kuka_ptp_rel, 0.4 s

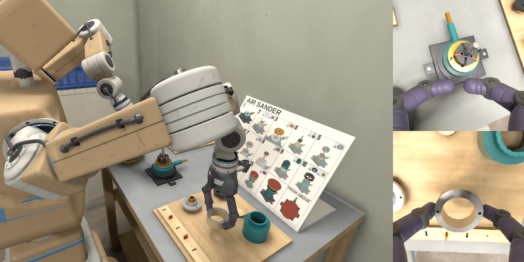R joints 139 45 -135 110 -70 25 -122, 379 -361 70, -1 1 -100, -1 -100 -1, 51, tips 0 -34 146, 0 34 147. L joints 131 4 -100 125 -61 -6 -68, 354 -2 114, 42 -31 -85, -26 -94 22, 10, tips 0 14 130, 0 -13 130. Torso joints 369. Base. Camera 39 -721 524, 53 74 -41, 83 -56 5

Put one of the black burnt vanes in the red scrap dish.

R: PTP_REL {A1 -7.09, A2 2.82, A3 2.02, A4 -0.27, A5 0.66, A6 -6.23, A7 -1.27}
R: GRIP(36.7)
L: PTP_REL {A1 -1.41, A2 -9.90, A3 -5.30, A4 -1.37, A5 -1.38, A6 -11.40, A7 -8.29}
L: GRIP(10.4)
SET_torso({t1 -0.9})
